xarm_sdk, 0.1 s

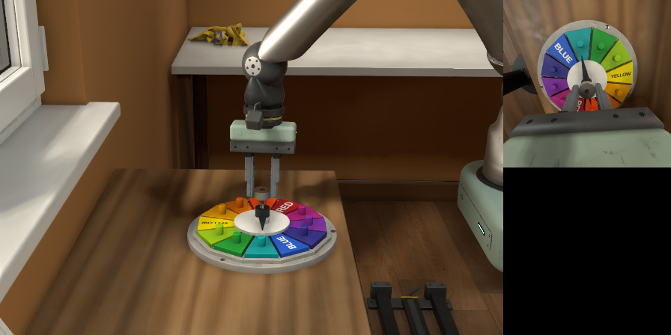R 510 36 92, 1 10 -99, 100 -8 0, 31. Base. Camera 500 1226 603, 2 -93 -37, -100 -3 0
arm.set_servo_cartesian([510.0, 35.7, 92.2, 179.9, -5.8, 85.4])
arm.set_gripper_position(237)
base.move(0.0, 0.0, 0.0)

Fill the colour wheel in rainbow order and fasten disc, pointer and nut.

arm.set_servo_cartesian([510.0, 35.7, 84.2, 179.8, -5.8, 85.4])
arm.set_gripper_position(160)
